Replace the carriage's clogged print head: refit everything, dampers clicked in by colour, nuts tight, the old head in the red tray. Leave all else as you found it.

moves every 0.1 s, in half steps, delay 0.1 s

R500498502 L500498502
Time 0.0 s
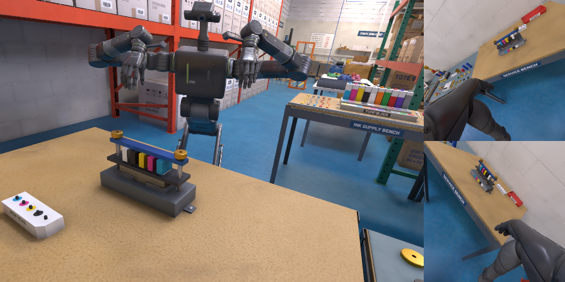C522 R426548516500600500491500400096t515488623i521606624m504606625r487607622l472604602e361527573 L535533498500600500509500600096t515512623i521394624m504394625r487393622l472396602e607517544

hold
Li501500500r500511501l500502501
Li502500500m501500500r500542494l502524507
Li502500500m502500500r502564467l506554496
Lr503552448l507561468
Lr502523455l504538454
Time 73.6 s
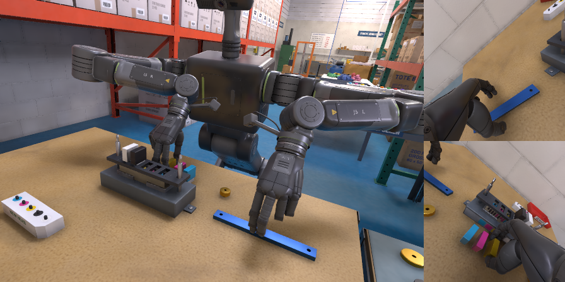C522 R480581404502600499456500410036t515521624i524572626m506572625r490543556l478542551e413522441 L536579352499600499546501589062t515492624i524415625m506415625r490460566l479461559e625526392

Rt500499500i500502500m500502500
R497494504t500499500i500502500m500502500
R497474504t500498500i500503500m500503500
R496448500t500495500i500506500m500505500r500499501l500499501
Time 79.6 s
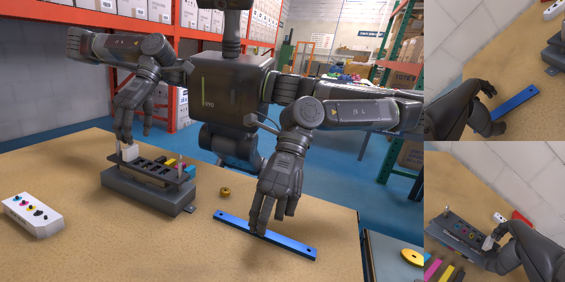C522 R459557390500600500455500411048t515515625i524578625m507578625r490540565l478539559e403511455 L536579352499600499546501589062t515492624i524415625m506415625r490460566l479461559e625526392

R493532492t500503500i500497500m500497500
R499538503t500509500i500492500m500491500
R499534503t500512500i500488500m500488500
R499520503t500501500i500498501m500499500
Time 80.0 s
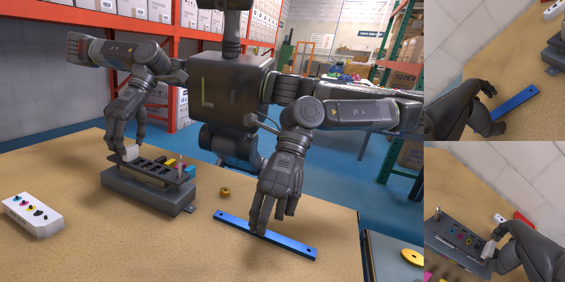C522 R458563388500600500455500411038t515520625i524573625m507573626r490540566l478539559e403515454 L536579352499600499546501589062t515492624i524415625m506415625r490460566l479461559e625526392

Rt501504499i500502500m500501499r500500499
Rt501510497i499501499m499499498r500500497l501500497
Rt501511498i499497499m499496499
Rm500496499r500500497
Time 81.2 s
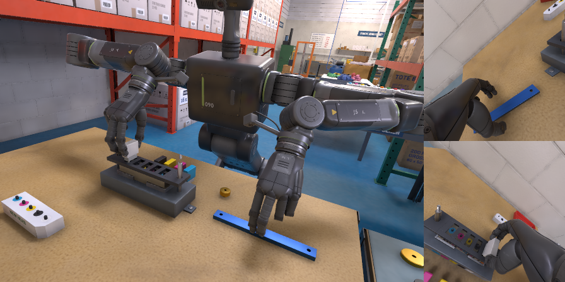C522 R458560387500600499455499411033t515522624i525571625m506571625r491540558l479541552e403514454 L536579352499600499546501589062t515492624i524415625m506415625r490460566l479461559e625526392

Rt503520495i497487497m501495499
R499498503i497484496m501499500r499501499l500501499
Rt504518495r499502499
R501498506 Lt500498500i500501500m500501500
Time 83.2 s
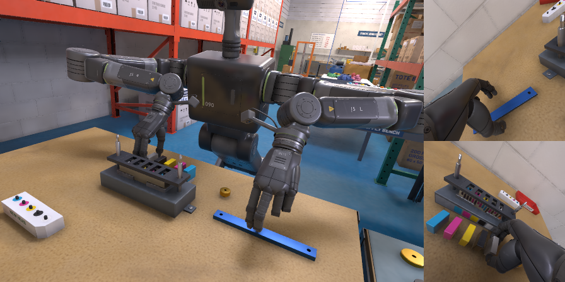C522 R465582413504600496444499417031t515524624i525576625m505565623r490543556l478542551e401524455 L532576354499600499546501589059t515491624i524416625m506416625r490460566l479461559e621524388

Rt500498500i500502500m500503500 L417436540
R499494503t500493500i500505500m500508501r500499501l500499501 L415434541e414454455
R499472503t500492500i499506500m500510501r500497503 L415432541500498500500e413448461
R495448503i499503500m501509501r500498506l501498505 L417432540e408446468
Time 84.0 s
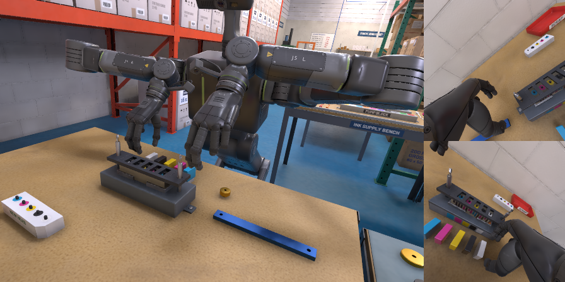C522 R455567413503600497446499416048t515515624i524579625m506578625r490540562l478539556e394516469 L497551370500600499546501589059t515491624i524416625m506416625r490460566l479461559e586507374

R391440509504490503500r500500502 L403506548
R393440508502490504500r500500502 L408530545e393498496
R396440509502492504500r500500502l500500501 L417550540e402506500
R402442508502492504500r500500502 L426560535
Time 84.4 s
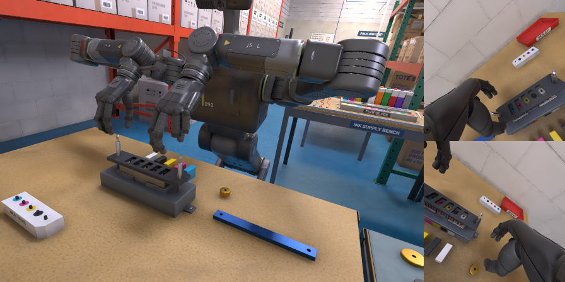C522 R433555415502600499451500413048t515515624i524578625m506578625r490540565l479539559e388516493 L478555378500600500545500589059t515491624i524416625m506416625r490460566l479461559e564505373

R419452505502494504500 L446564527
R443464504502494504500 L466560516
R471480502 L486548508
L497536504t500496500i500503500m500502500
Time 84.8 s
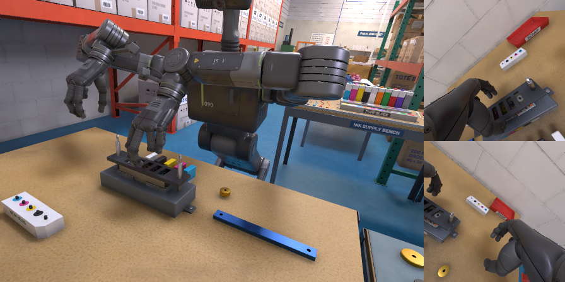C522 R420548415500600500455500411048t515515624i524578625m506578625r490540566l478539560e388517501 L469567382500600500545500589059t515491624i524416625m506416625r490460566l479461559e554511373

L503520501t500490500i500509500m500508500
R503498501 L503510501t500487500i500512500m500512500
Lt500489500i500511500m500512500
Lt500495500i500501500m500500499
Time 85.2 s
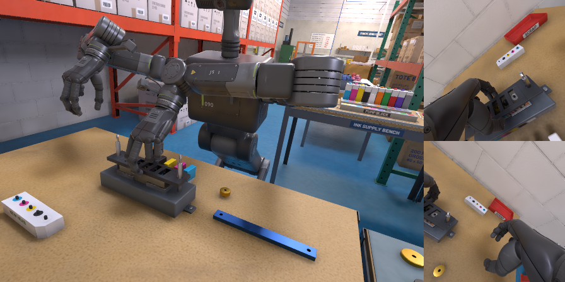C522 R420548415500600500455500411048t515515624i524578625m506578625r490540566l478539560e388517502 L469570382500600500545500589046t515484624i524423625m506423625r490460566l479461559e553513373

Lt501480497i499506499m500504498r500500498l500500498
L503498501t503468492i498512498m499510496r500500497
L503488501t503467491i498515497m499514496l501500497
L503476501t503466490i499519496m499517495r500500497
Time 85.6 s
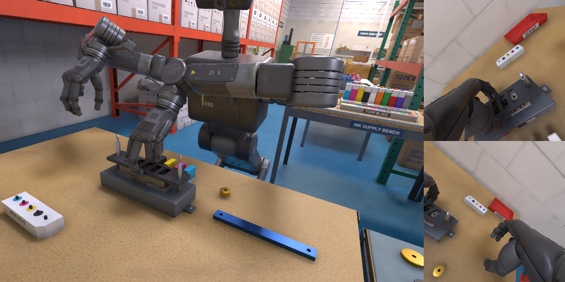C522 R420548415500600500455500411048t515515624i524578625m506578625r490540566l478539560e388517502 L469570382500600500546500589044t515482624i523423625m506422625r490460563l479461557e553513373

L503468501r500500497l501499497
L503464501
L503464501r499500497l500500498e505476504
L503464501l500500498
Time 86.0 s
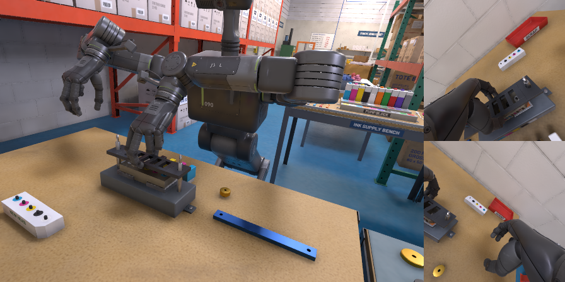C522 R420548415500600500455500411048t515515624i524578625m506578625r490540566l478539560e388517502 L469564382500600500545500589044t515482624i524423625m506423625r490460560l479460554e554510373

L503466501r500499497l500500498
L503468501
L503464501r500499498l500499499
L503458501
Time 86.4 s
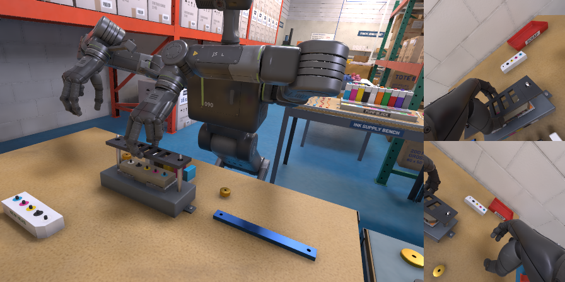C522 R420548415500600500455500411048t515515624i524578625m506578625r490540566l478539560e388517502 L469558382500600500545500589044t515482624i524423625m506423625r490459557l479460552e555506374

L503460501
L503468501i498519496r500499499l500499499
L503480501
hold
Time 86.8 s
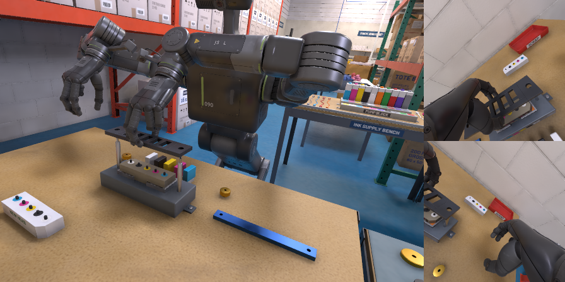C522 R420548415500600500455500411048t515515624i524578625m506578625r490540566l478539560e388517502 L469552382500600500546500589044t515482624i524423625m506423625r490458556l478459551e555503375

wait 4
R506496499 L504498500
L506498499
hold
hold
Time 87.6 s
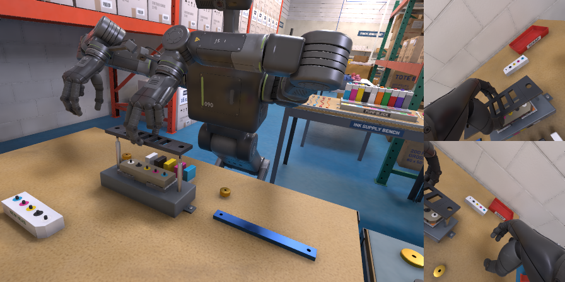C522 R421548415500600500455500411048t515515624i524578625m506578625r490540566l478539560e388517501 L470552382500600500546500589044t515482624i524423625m506423625r490458556l478459551e555504375

hold
R521500489t500498500i500502500m500502500 L519492494
R544500472t500496500i500504500m500504500e505480447 L543488486
R574500451e511470415 L572488473
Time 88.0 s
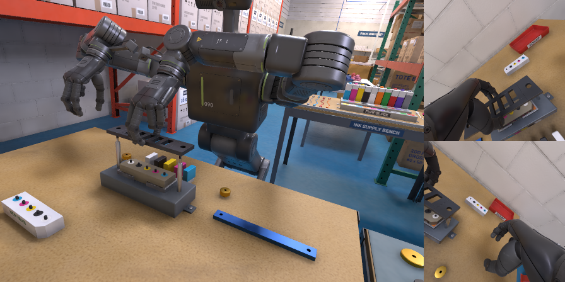C522 R424549413500600500455500411051t515514624i524580625m507580625r490540566l478539560e388515497 L473551381500600500545500589044t515482624i524423625m506423625r490458556l478459551e559504374

R590500440e520466394 L591490467
R598502433 L601492464e606506498
R598502433 L603492463e612508505
R598502433 L603494463
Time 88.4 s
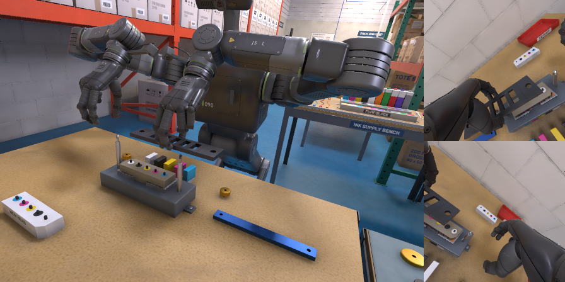C522 R442549400500600500455500411055t515512624i524582625m507582625r490540566l478539560e394509475 L491550374499600500546501589044t515482624i524423625m506423625r490458556l478459551e579505374

R597508436 L603494463
R592528439 L601494464
R583548444 L601494464
R574564448e552518420 L599494465t504466489i498519496m500516496r499499500
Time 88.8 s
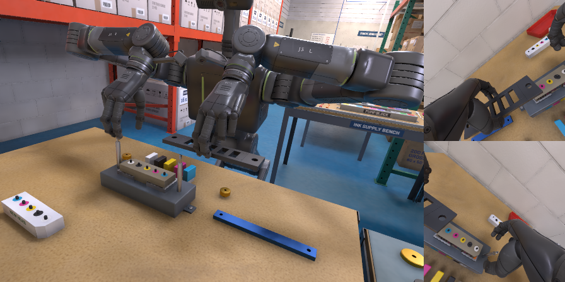C522 R460554388500600501455500411055t515512624i524582625m507582625r490540566l478539560e405508454 L511549366499600500546501589044t515482624i524423625m506423625r490458556l478459551e601510379

R565570456 L593494466
R544568472 L574494473
R521562489 L552496483
R504550498 L526496493
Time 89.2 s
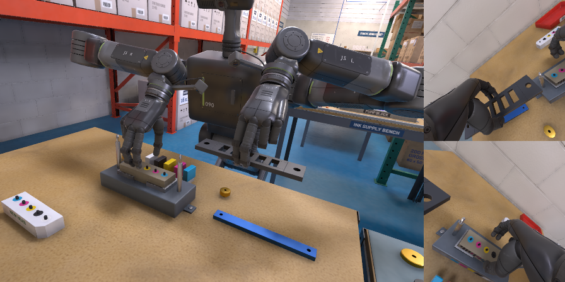C522 R470568381500600500455500411055t515512624i524582625m507582625r490540566l478539560e412514444 L527549361499600500546501589044t515482624i524423625m506423625r490457556l478459551e616515386

R499540503t500504500i500497500m500497500
R499524503t500510500i500492500m500491500
R499512503t500513500i500488500m500488500
Rt500501500i500498500m500498500
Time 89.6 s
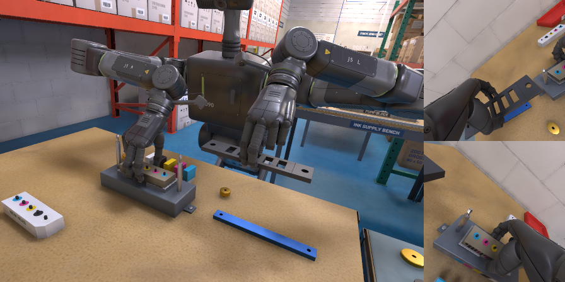C522 R470574381500600500455500411041t515518624i524575626m507575626r490540566l478539560e412518443 L528548360500600500546500589044t515482624i524423625m507423625r490457556l478459551e617516387

Rt501508499i499498500m500498499r500500499l501500499
Rt502521495i499492498m499492497r500500497l501500497
Rt503533490i498485496m499486495
R499488503r500500497
R499478503t503533490i498483496m500483495r500500497l501501497
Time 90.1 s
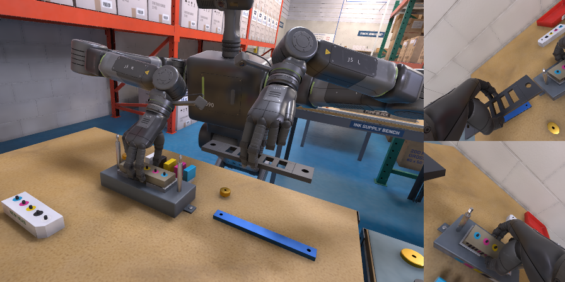C522 R470574382500600500455500411038t515521624i523574625m506574625r490540563l479539557e412518443 L528548360500600500546500589044t515482624i524423625m507423625r490457556l478459551e617516387

R498470501 L499496503
R498468501r500500497
R499468503t504534489r500501497l500500498
R499472503e500480504
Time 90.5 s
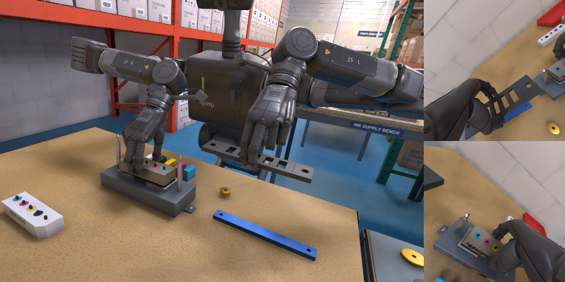C522 R470568381500600500455500411038t515521624i523573625m507574625r490540560l479540554e412515443 L528548360500600500546500589044t515482624i524423625m507423625r490457556l478459551e617516387

R499482503r500501497l500500498
hold
hold
Rr500501499l500501499
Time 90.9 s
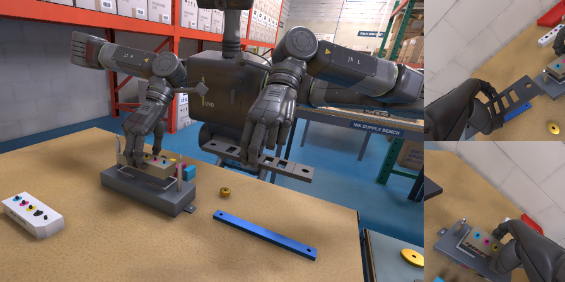C522 R470567381500600500455500411038t515521624i523574625m507574625r490542557l479541551e412513444 L528548360500600500546500589044t515482624i524423625m507423625r490457556l478459551e617516387

hold
hold
Rr499501499l500501499
R497498504 L497496504
L496496505
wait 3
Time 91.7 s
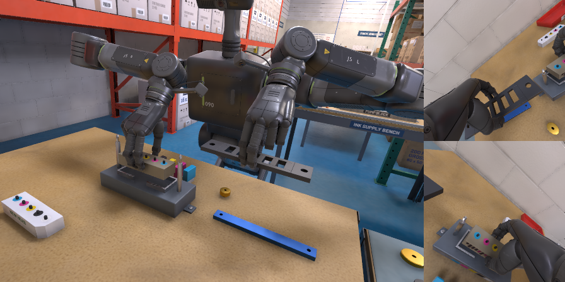C522 R470567382500600500455500411038t515521624i523574625m507574625r490542556l478542551e412513444 L527548361500600500546500589044t515482624i524423625m507423625r490457556l478459551e617515386

R496474502
R492448502
R486418499
R479404495
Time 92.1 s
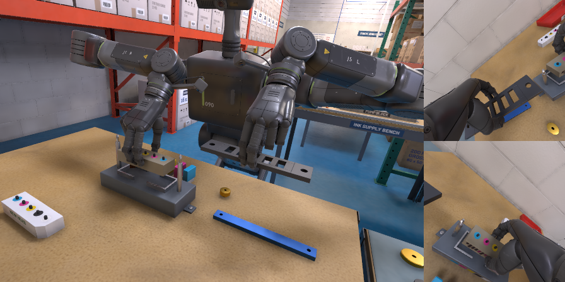C522 R469561381500600500455500411038t515521624i523574625m507574625r490542556l478542551e412510445 L527548360500600500546500589044t515482624i524423625m507423625r490457556l478459551e617515386

R451420485498500501500
R423454476496500502500e473486538
R401492469496500502500 Le500496500
R395512466496500502500
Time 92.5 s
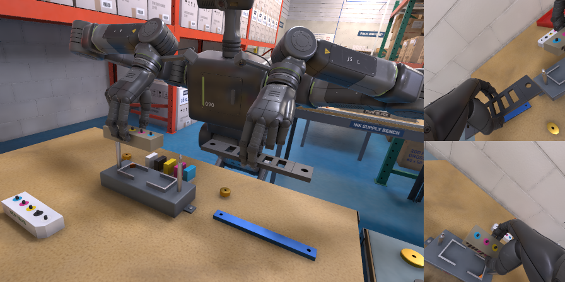C522 R458548377499600499455499411038t515521624i523574625m507574625r490542556l478542551e407506452 L528548361500600500546500589044t515482624i524423625m507423625r490457556l478459551e617515386

R395520466496500502500 L499494503
R396526468495500503500
R398526467495500503500
R397526465495500503500t502534489r500501500
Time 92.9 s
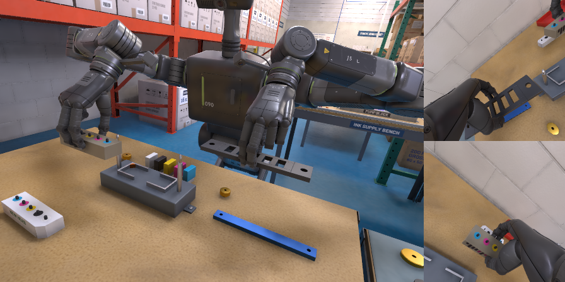C522 R437553370498600497455496411038t515521624i523574625m507574625r490542556l478542551e401513458 L527548361500600500546500589044t515482624i524423625m507423625r490457556l478459551e617515387

R395526466
R396526468496500502500
R398526467495500503500e492520507
R397524465
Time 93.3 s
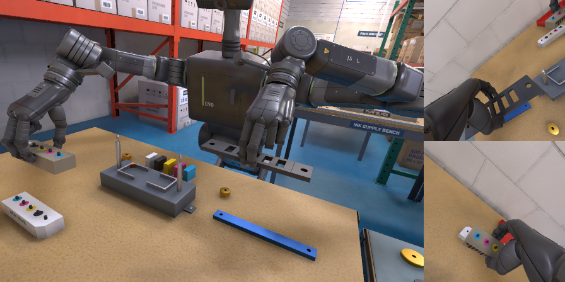C522 R415560361497600494455493411038t514521624i523573625m507574625r490543556l478542551e398518460 L527548361500600500546500589044t515482624i524423625m507423625r490457556l478459551e617515387

R397524465496500505500
R398524467
R398524467495500503500
R398524467495500503500
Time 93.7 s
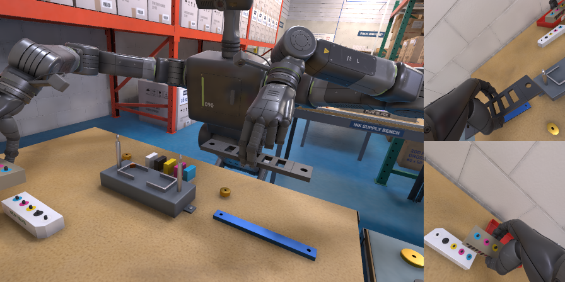C522 R397564354495600493455491411038t514521624i523573625m507574625r490543556l478542551e399523458 L527548361500600500546500589044t515482624i524423625m507423625r490457556l478459551e617515387

R400524466495500503500
R404524465495500503500 L501498502
R424518473
R448512480496500502500
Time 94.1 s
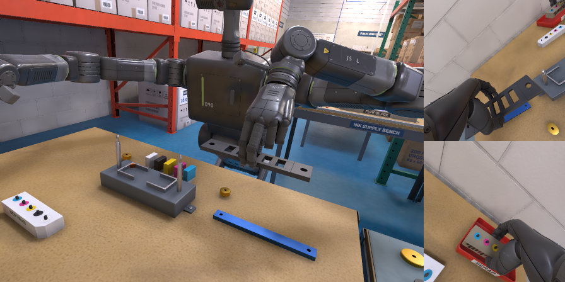C522 R377570347494599490456488411038t514521624i523573625m507574625r490543556l478542551e404528451 L527548361500600500546500589044t515482624i524423625m507423625r490457556l478459551e617515387

R474502489t504534489i499484497
hold
hold
hold
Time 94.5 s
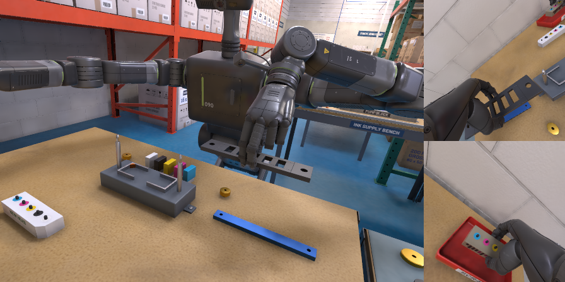C522 R371571345493599489456487411038t514521624i524573626m507574625r490543556l478542551e406529448 L527548361500600500546500589044t515482624i524423625m507423625r490457556l478459551e617515387

hold
hold
R504496503
R504494503
Rt505534489m498483494
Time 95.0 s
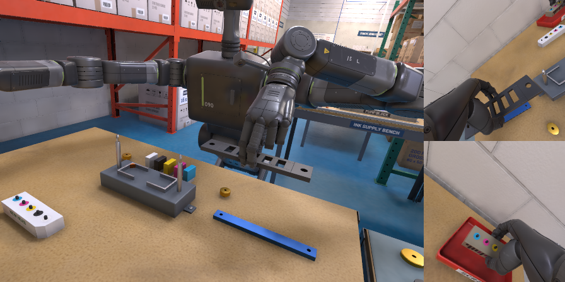C522 R372571345493599489456487411038t514521624i524573626m507574625r490543556l478542551e406529448 L527548361500600500546500589044t515482624i524423625m507423625r490457556l478459551e617515387

hold
hold
R501516502500502500500
R502536504500504500500e504512498
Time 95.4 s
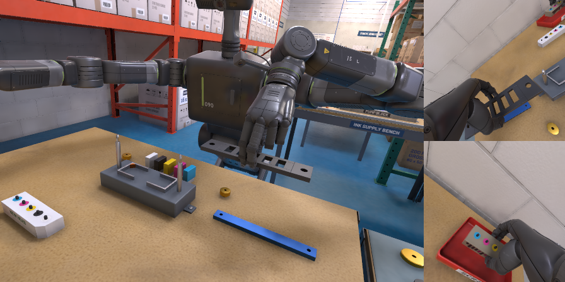C522 R372573345493599489455487412038t515521624i524574626m505574625r490543556l478542551e406529448 L527548361500600500546500589044t515482624i524423625m507423625r490457556l478459551e617515387

R502550504499504498500
R502542504497504499500
R502532504
R501518502t503526493i499488497m500488496
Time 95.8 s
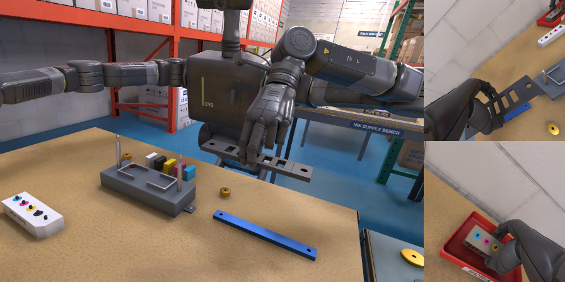C522 R372581345493599489453487413038t515521624i524574626m505573625r490543556l478542551e406532448 L527548361500600500546500589044t515482624i524423625m507423625r490457556l478459551e617515387

Rt501509498i500496499m500496499
Rt500499500i500501500m500501500
Rt500499500i500501500m500501500
R502498504t500499500i500502500m500502500
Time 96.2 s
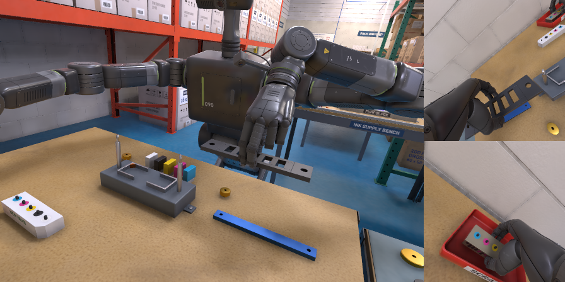C522 R372582345493599488453487413042t515518624i524575626m505575625r490543556l478542551e406533448 L527548361500600500546500589044t515482624i524423625m507423625r490457556l478459551e617515387

Rt500498500i500502500m500502500
R500492504t500494500i500505500m500505500r500499501l500499501
R502472504t500491500i500507500m500508500r500499502l501497503
R506452503t500494500i500505500m501505500r500498506l500499504
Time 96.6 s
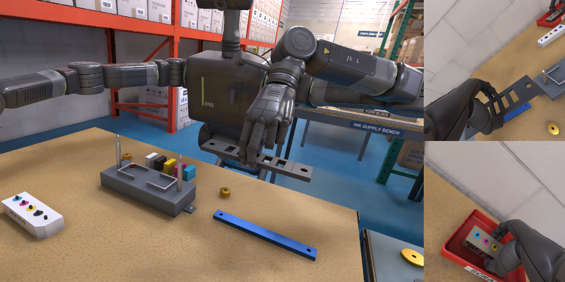C522 R372581345493599489453487413052t515513624i524580626m505580625r490542557l478540552e406532448 L527548361500600500546500589044t515482624i524423625m507423625r490457556l478459551e617515387

R535448506502502499500t500498500r500499504l500499503
R567460510505502497500r500499507l501500506
R597476511506502494500e490472515
R611490513508500493500
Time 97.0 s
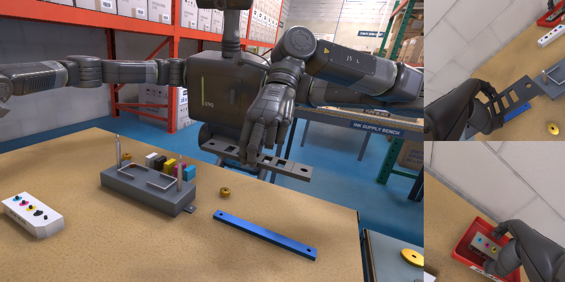C522 R383573346495599491452489413057t515511624i524583626m506583625r490541564l479539558e404527451 L527548361500600500546500589044t515482624i524423625m507423625r490457556l478459551e617515387

R617500514509500495500
R617504514509500495500r500500501l500500501
R617508514508502493500
R610510514508502493500e515490481
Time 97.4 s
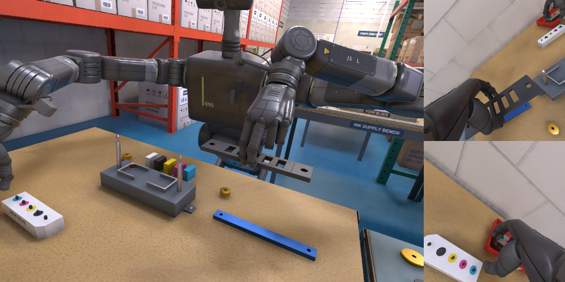C522 R406574349498600496451496413057t515511624i524583626m506583625r490541566l479539560e404525451 L527548361500600500546500589044t515482624i524423625m507423625r490457556l478459551e617515387

R590510511507500496500
R564506509505500497500
R533502507
R512500505
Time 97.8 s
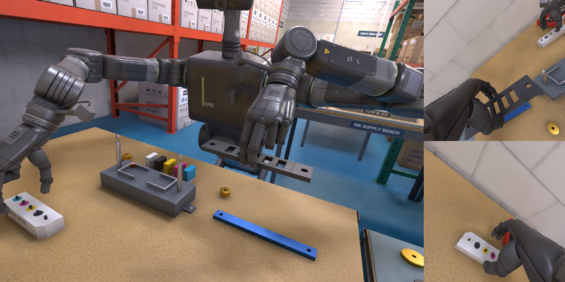C522 R420576351500600500450500413057t515511624i524583626m506583625r490541566l479539560e406524448 L527548360500600500546500589044t515482624i524423625m507423625r490457556l478459551e617515387

hold
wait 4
R498498501
hold
hold
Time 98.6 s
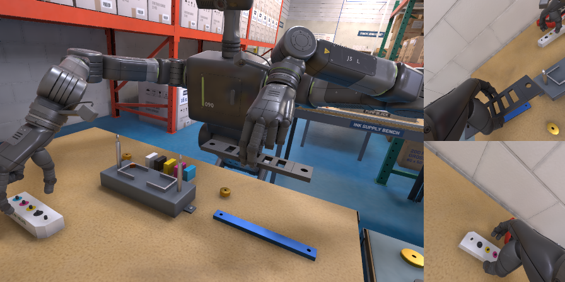C522 R420576351500600500451500413057t515511624i524583626m506583625r490541566l479539560e406524448 L527548361500600500546500589044t515482624i524423625m507423625r490457556l478459551e617515387

hold
hold
R499498503
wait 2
R499514503
R499530503
R499538503
R501532502t500503500i500498500m500497500
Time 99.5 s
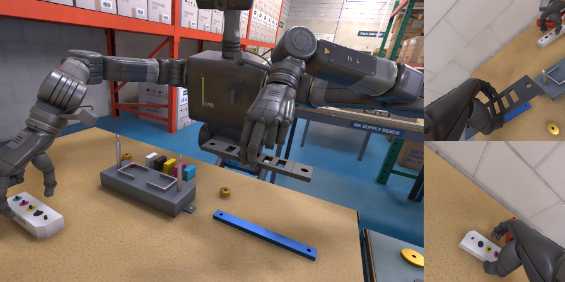C522 R420580351500600500451500413057t515511624i524583626m506583625r490541566l479539560e406527448 L527548361500600500546500589044t515482624i524423625m507423625r490457556l478459551e617515387

R501520502t500509500i500492500m500491500
R501510502t500512500i500488500m500488500
Rt500511500i500488500m500489500
R499500503t501506499i499498499m500498499r500500499l500500499
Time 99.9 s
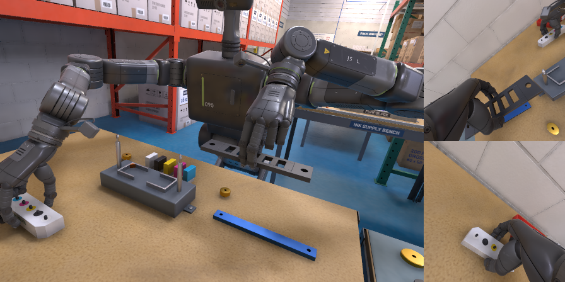C522 R420584351500600500451500413041t515518625i524574626m506574626r490541566l479539560e406528448 L527548361500600500546500589044t515482624i524423625m507423625r490457556l478459551e617515387

Rt502519496i499494498m499493497r500500497l500500497
Rt503531490i498488496m499488494l501500497
Rt503532490i499485497m499485495r500500497
R499494503500498500500t503533489i498482496m500482494r500500497l501501498
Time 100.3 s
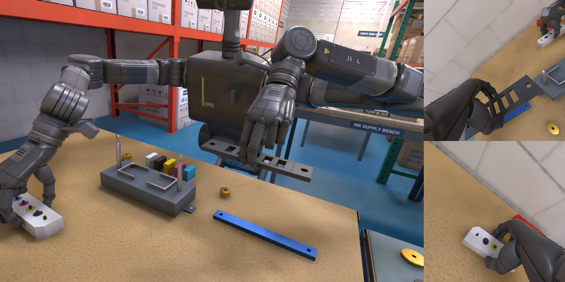C522 R420584351500600500451500413038t515521624i523574625m506574625r490541563l479539557e406528448 L527548361500600500546500589044t515482624i524423625m507423625r490457556l478459551e617515387

R502476504500496500500t502532490l501500498
R506456506500488500500r500500497l500500498
R519440515500464500500r500500497l500500498e486470521
R533436523500440500500
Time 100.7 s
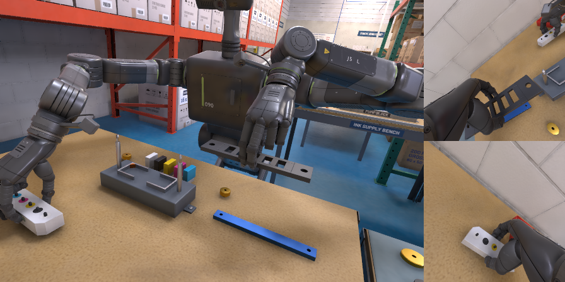C522 R421579351500600500456500410038t515521624i523574625m507573625r490540560l479539555e405525450 L527548360500600500546500589044t515482624i524423625m507423625r490457556l478459551e617515387

R540438528499424498500t502533489i499483496r500501497l500501498
R545444528499418498500
R545448528500416500500
R545448528500416500500t503533489r500501499l500501499
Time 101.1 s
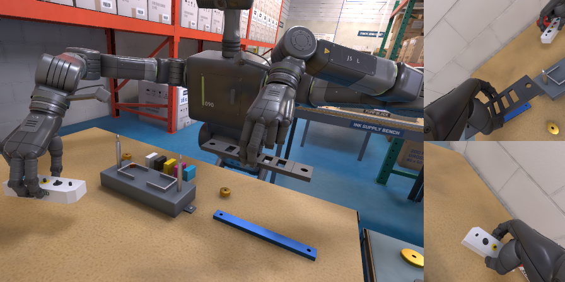C522 R429568356500600500505500400038t515521624i524573625m507574625r490541557l479540552e401524455 L527548361500600500546500589044t515482624i524423625m507423625r490457556l478459551e617515387

R546446530500416500500
R546446530499416498500
R546446530499418498500r499501499l500501499e516496475
R545448528500418500500e525490466
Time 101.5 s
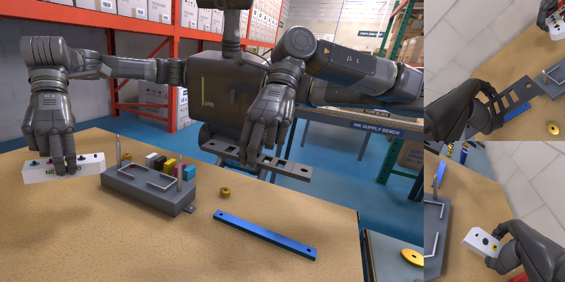C522 R437558362500600500558500418038t515521624i524573625m507574625r490542557l478541552e402524453 L527548361500600500546500589044t515482624i524423625m507423625r490457556l478459551e617515387

R546448530500416500500e534486457
R546450530500414500500e541486450
R546464530500416500500e547490448
R546480530500418500500e548494447
